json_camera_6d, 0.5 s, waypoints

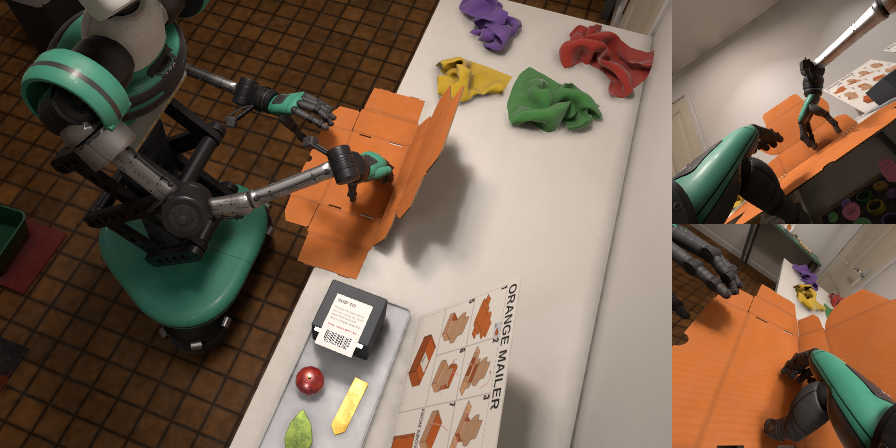R 65 -89 1529, -1 54 84, 62 -65 43, 67, tips 15 6 124, 21 88 126, 4 88 125, -13 89 122, -27 91 109. L -49 -219 1613, 74 65 18, -43 24 87, 96, tips 15 13 123, 21 -106 124, 4 -106 125, -12 -107 122, -28 -104 102. Base. Camera 2073, 0 -54 -84
{"right": {"position": [0.065, -0.089, 1.529], "rotation": [-0.782, -0.530, 0.328, 0.624, -0.655, 0.427], "gripper": 0.067, "thumb": [0.015, 0.006, 0.124], "index": [0.021, 0.088, 0.126], "middle": [0.004, 0.088, 0.125], "ring": [-0.013, 0.089, 0.122], "little": [-0.027, 0.091, 0.109]}, "left": {"position": [-0.049, -0.219, 1.613], "rotation": [-0.524, 0.717, -0.459, -0.429, 0.243, 0.870], "gripper": 0.096, "thumb": [0.015, 0.013, 0.123], "index": [0.021, -0.106, 0.124], "middle": [0.004, -0.106, 0.125], "ring": [-0.012, -0.107, 0.122], "little": [-0.028, -0.104, 0.102]}, "base": [0.000, 0.000, 0.000]}

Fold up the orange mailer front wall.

{"right": {"position": [0.068, -0.071, 1.554], "rotation": [-0.792, -0.516, 0.327, 0.611, -0.661, 0.436], "gripper": 0.067, "thumb": [0.015, 0.005, 0.124], "index": [0.021, 0.088, 0.126], "middle": [0.004, 0.088, 0.126], "ring": [-0.013, 0.088, 0.122], "little": [-0.027, 0.091, 0.109]}, "left": {"position": [-0.049, -0.220, 1.612], "rotation": [-0.525, 0.716, -0.460, -0.432, 0.242, 0.869], "gripper": 0.096, "thumb": [0.015, 0.013, 0.123], "index": [0.021, -0.106, 0.124], "middle": [0.004, -0.106, 0.125], "ring": [-0.012, -0.107, 0.122], "little": [-0.028, -0.104, 0.103]}, "base": [0.000, 0.000, 0.000]}
